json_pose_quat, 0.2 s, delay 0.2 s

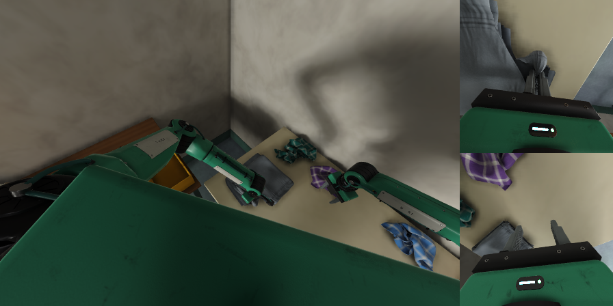R 464 -340 200, 0 0 -100, -84 -54 0, 60. L 389 -16 51, 0 0 -100, -83 56 -1, 6. Base. Head 17 57. Camera 121 18 897, 51 16 -84, 29 -96 0
{"right": {"position": [0.464, -0.340, 0.200], "rotation": [0.000, 0.879, -0.478, -0.001], "gripper": 0.060}, "left": {"position": [0.389, -0.016, 0.051], "rotation": [0.002, -0.471, 0.882, -0.002], "gripper": 0.006}, "base": [0.000, 0.000, 0.000], "head": [0.299, 1.001]}

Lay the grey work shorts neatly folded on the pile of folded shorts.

{"right": {"position": [0.465, -0.341, 0.200]}, "left": {"position": [0.385, -0.013, 0.051], "rotation": [-0.001, -0.471, 0.882, 0.001], "gripper": 0.007}}
